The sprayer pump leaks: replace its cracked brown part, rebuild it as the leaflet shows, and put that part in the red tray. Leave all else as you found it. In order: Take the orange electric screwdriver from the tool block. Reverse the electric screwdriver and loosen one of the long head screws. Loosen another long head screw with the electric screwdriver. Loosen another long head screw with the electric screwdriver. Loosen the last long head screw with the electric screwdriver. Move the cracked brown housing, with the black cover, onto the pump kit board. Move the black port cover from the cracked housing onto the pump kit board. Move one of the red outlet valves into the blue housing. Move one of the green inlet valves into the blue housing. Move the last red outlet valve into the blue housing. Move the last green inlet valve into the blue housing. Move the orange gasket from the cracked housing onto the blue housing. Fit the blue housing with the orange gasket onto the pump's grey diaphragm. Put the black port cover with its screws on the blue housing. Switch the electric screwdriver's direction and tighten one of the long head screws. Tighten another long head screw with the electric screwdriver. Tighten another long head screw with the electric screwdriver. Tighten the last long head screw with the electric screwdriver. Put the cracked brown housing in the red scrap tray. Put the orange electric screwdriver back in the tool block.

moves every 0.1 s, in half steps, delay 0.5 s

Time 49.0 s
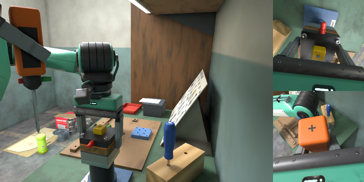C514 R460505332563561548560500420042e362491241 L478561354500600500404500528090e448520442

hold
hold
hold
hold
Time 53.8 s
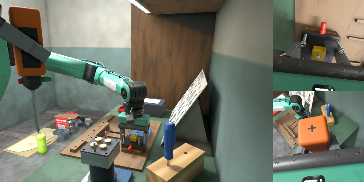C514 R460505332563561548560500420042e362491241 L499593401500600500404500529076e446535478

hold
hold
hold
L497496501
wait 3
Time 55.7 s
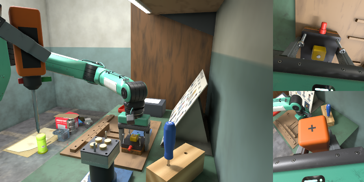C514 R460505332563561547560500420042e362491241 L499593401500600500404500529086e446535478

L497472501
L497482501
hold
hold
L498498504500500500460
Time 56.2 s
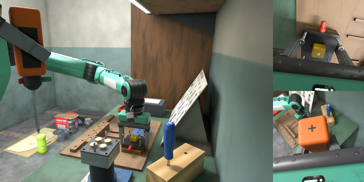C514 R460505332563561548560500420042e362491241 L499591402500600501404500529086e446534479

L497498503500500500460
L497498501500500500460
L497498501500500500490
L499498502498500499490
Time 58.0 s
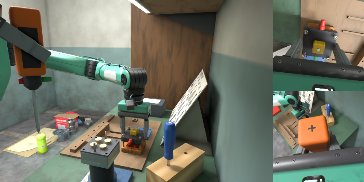C514 R460505332563561548560500420042e362491241 L499580402500600500404500529076e447530480

hold
L495482511
L493464521
L494452528e499476522
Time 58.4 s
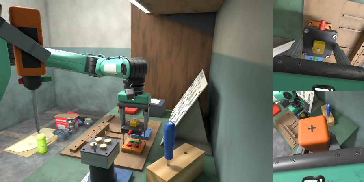C514 R460505332563561548560500420042e362491241 L499573401500600500404500529076e448526480

L491446533e500470524
L488438545
L485432557
L482438573
L478454587
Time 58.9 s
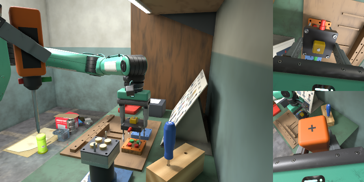C514 R460505332563561548560500420042e362491241 L499569403500600500404500529076e448525482

L475486594
L473518593
L473546589
L472562580e459524567
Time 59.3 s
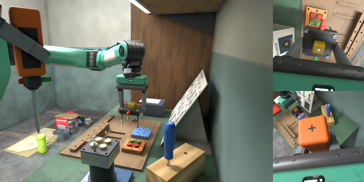C514 R460505332563561548560500420042e362491241 L497557412500600500404501529076e447518490

L472570571e457526560
L473572560e460530550
L479570541e470530532
L486564522e482526516
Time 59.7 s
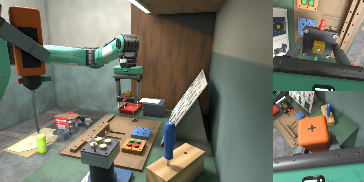C514 R460505332563561548560500420042e362491241 L492553432501600500404501529076e440518507

L490560508e493522501
L495560502
L497558501
L497552501
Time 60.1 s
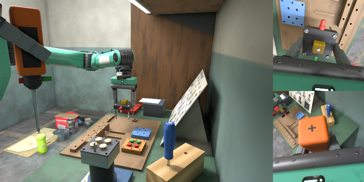C514 R460505332563561547560500420042e362491241 L486568447500600500404500529076e430524521

L497540503
L499526502
L497512501
hold
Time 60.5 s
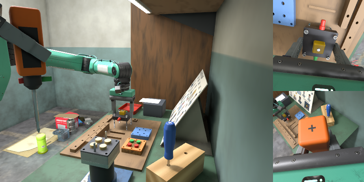C514 R460505332563561547560500420042e362491241 L485583450500600500404500529076e427530523

hold
L497500501500500500510
hold
hold
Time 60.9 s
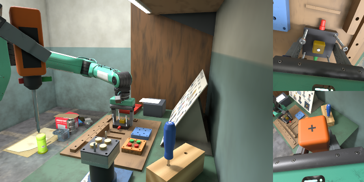C514 R460505333563561547560500420042e362491241 L485592450500600500404500529076e426534523

hold
hold
hold
hold
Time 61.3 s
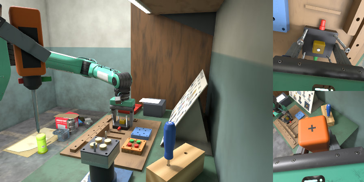C514 R460505332563561547560500420042e362491241 L485593450500600500404500529085e426534523

hold
L500498500
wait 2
L497478501
L497452501
L497426501
L500414500500500500460
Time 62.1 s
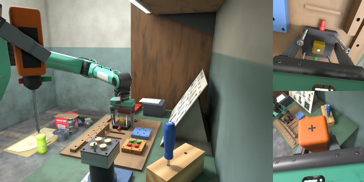C514 R460505332563561547560500420042e362491241 L485593450500600500404500529086e426534523

L500416496500500500460
L501432489500500500460
L503446475500504500464e523474480
L507458461500512500500
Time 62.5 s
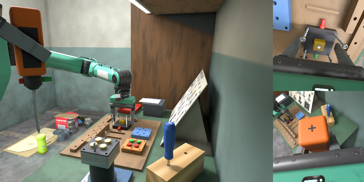C514 R460505332563561547560500420042e362491241 L485588450500600500404500529086e427532523

L509474442500522500500
R497496501 L510488430500530500500
L512502422500534500500
L513512418500536500500
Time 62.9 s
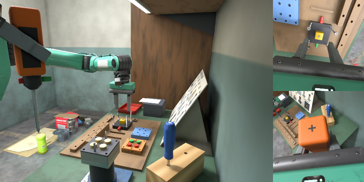C514 R460505332563561547560500420042e362491241 L485571448500600500404500529044e429526522

L511520417500538500500
L511524419500538500500
L509532423498536499500
L509538427498536499500
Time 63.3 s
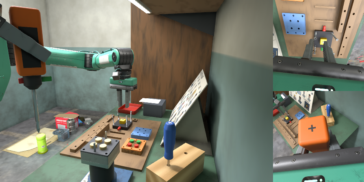C514 R460505332563561547560500420042e362492241 L487565437500600500410500543024e436523514

L510542434501536498500e517510433
L511542441501534498500e513510438
L511532457499526497500e509510451
L506522472498518499500e506506468
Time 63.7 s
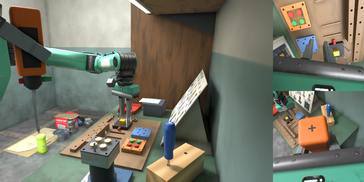C514 R460505332563561547560500420042e362491241 L490569418499600501425499566024e443525498

L503510488498510499500e504504482
L499502497
hold
hold
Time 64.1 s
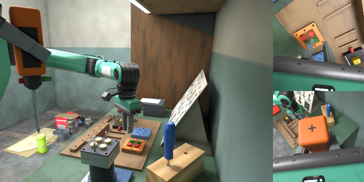C514 R460505332563561547560500420042e362491241 L493579403500600501446499584024e447528484

L499512502
L499524502
L497530501
L497526501
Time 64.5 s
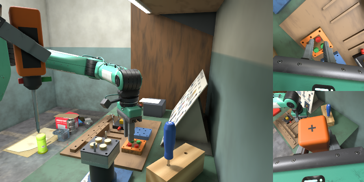C514 R460505332563561548560500420042e362492241 L494582399500600500453500588024e447529480

L499516502
hold
L497498503
L497498503500500500476
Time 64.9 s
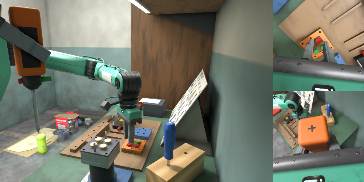C514 R460505332563561548560500420042e362492241 L494585399500600500453500588024e447530480

hold
hold
hold
hold
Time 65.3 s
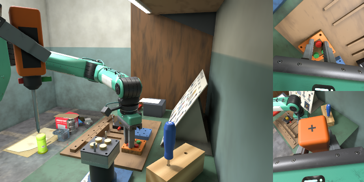C514 R460505332563561547560500420042e362491241 L495589399500600500453500588024e447532479

hold
L499486502
L499474506
L508472521
L519476540
L531482562
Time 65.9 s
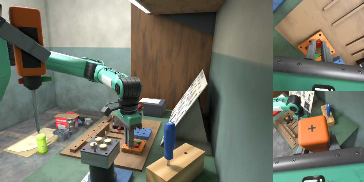C514 R460505332563561548560500420042e362492241 L494589399500600500453500588014e447532479

L538486577500498500500
L539492577
L536498571
L527500556
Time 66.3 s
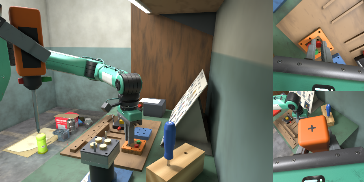C514 R460505332563561548560500420042e362492241 L495585401500600500453500588014e447530481

L517500539e497494512
L508500521e501492503
hold
hold
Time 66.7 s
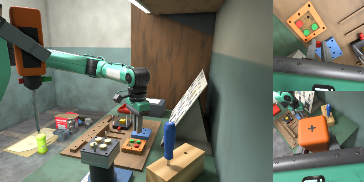C514 R460505333563561547560500420042e362491241 L503582415500600500452500588014e445528489

hold
L500510500
L503520499
L501522498
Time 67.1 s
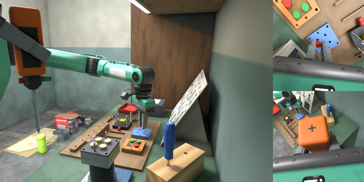C514 R460505332563561547560500420042e362491241 L508583424500600500452500588014e444527493

L499516502
L497512503
L497510503
L497506501
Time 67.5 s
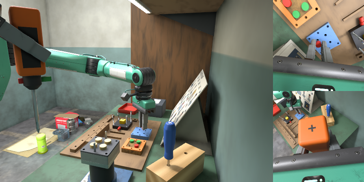C514 R460505332563561547560500420042e362491241 L508584424500600500452500588014e444527492

hold
hold
hold
L499498502500500500510
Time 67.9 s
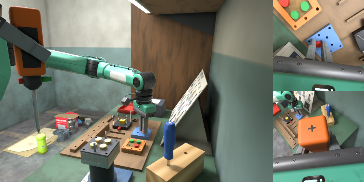C514 R460505332563561548560500420042e362491241 L509588423500600500452500588014e444529491

hold
hold
L497498503
hold
hold
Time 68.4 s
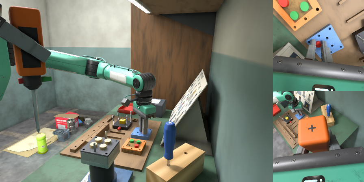C514 R460505332563561548560500420042e362491241 L509589423500600500452500588014e444530491

hold
L497486497
L494472489
L490464469
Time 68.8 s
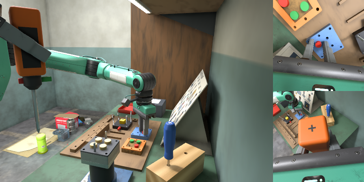C514 R460505332563561548560500420042e362491241 L509589423500600500452500588024e444530491

L486466449
L483478435
L482492433
L485498447
L489498466
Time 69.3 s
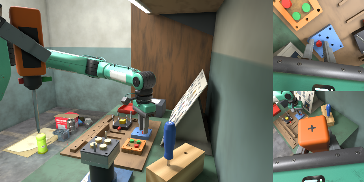C514 R460505332563561547560500420042e362491241 L508586422500600500452500588024e445529491

L493498486
hold
hold
L497498501
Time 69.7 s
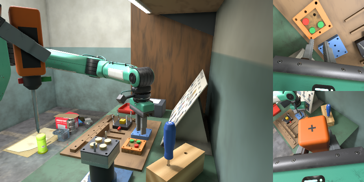C514 R460505332563561547560500420042e362491241 L505582409500600500452500588024e447528482

L497500501
L497512501498502499500e502500495
L499524502
L499528502
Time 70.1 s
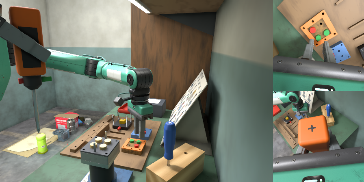C514 R460505332563561547560500420042e362491241 L504582404500600500452500588024e448528479

L497528501
L497516501
hold
hold
L497498503500500500476
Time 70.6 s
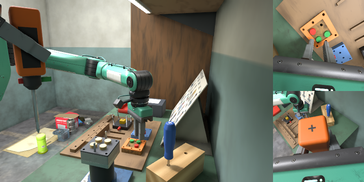C514 R460505332563561548560500420042e362491241 L504585404500600500453500588024e448529479

hold
L499498502
hold
hold
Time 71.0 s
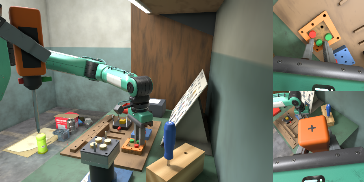C514 R460505332563561548560500420042e362491241 L504589404500600500453500588024e447531478

hold
L497486503
L497476507
L499472526
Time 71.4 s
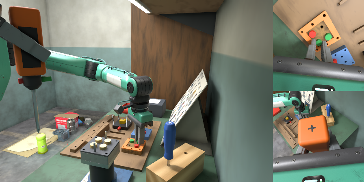C514 R460505332563561547560500420042e362491241 L504589404500600500453500588014e447531478

L501478547
L502482569
L501488584
L501494589
L501498584
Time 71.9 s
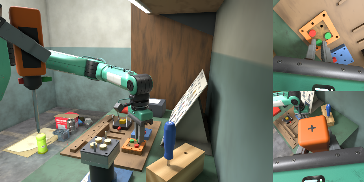C514 R460505332563561548560500420042e362491241 L504586404500600500453500588014e447530479

L501500566e485496542
L500500544e490494526
L499500522
hold
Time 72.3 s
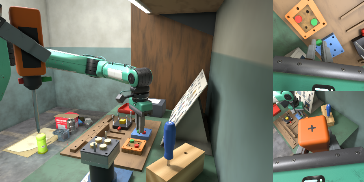C514 R460505332563561548560500420042e362491241 L505583418500600500453500588014e445528490

hold
hold
L497510501
L497520503
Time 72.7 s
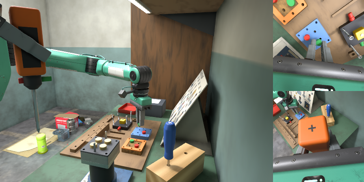C514 R460505332563561547560500420042e362491241 L505583432500600500453500588014e441527500

L497522503
L499514502
L497512501
L497510501
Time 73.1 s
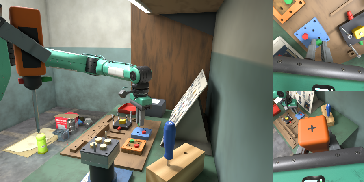C514 R460505332563561547560500420042e362491241 L505583432500600500453500588014e441527501

L497506501
hold
hold
L497500501500500500510
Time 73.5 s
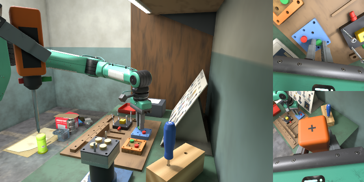C514 R460505332563561547560500420042e362491241 L505588432500600500453500588014e441529500

hold
hold
hold
hold
hold
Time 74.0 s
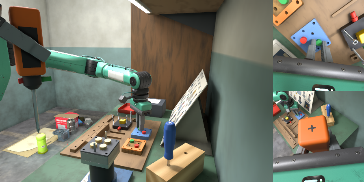C514 R460505332563561547560500420042e362491241 L505589432500600500453500588014e441530500

L496486494
L496474480
L492466455
L490466430
L487476413
L486488406e522494427
